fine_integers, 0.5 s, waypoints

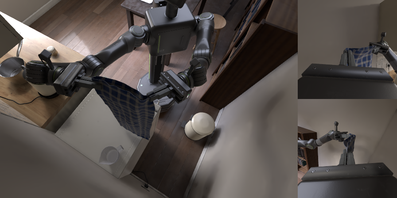R 558 -445 654, 44 90 -4, 86 -41 30, 2. L 647 -291 670, 31 -92 26, -93 -35 -13, 3. Camera 836 -354 1103, -38 11 -92, 25 97 1
55768,-44473,65404,-14628,-12669,-17152,244,64742,-29071,67032,11779,-9768,16926,269

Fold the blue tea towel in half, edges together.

55755,-44462,65440,-14630,-12668,-17169,0,64760,-29055,67066,11781,-9756,16942,0
